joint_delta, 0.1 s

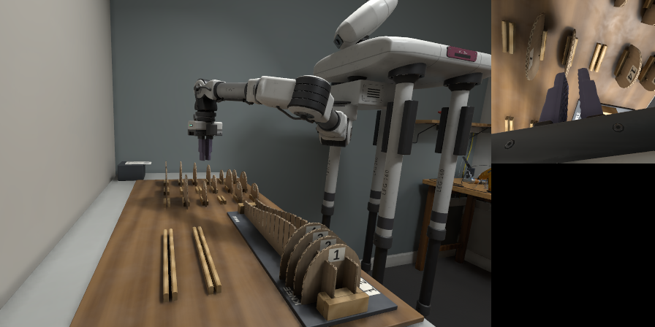R joints -47 103 82 105 75 94 3, 714 -62 169, -1 0 -100, -89 -45 1, 14. Torso joints 615. Base. Camera 842 786 286, -31 -94 -16, -95 30 5

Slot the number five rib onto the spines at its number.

R608496517438514495554500 B500500500
